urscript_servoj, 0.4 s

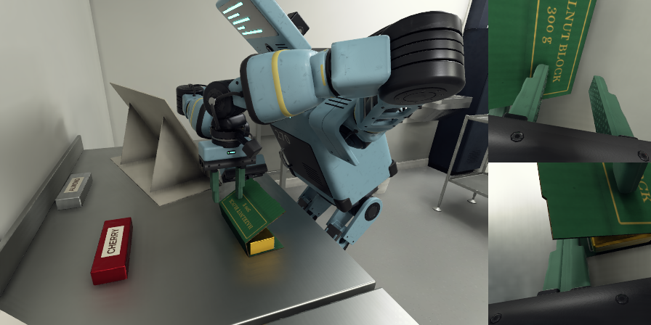R joints 121 -2 -96 103 -104 42 -159, 351 234 17, -1 68 -73, 100 0 -1, 0. L joints -12 129 47 122 113 -73 147, 426 262 75, 1 -1 -100, 100 0 1, 43. Torso joints 369. Base. Camera 597 773 371, -35 -86 -38, -93 37 1
servoj([2.1068, -0.0355, -1.6771, 1.7919, -1.8214, 0.7411, -2.7678]) # right
rq_move(255) # right
servoj([-0.2026, 2.2537, 0.8128, 2.1277, 1.9801, -1.2786, 2.5586]) # left
rq_move(155) # left
set_torso([0.369])
set_base([0.000, 0.000, 0.0000])

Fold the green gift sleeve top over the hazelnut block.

servoj([2.1043, -0.0393, -1.6837, 1.7861, -1.8195, 0.7457, -2.7697]) # right
servoj([-0.1918, 2.2777, 0.8318, 2.0619, 2.0287, -1.3164, 2.5128]) # left
rq_move(28) # left
set_base([0.000, 0.000, -0.0001])
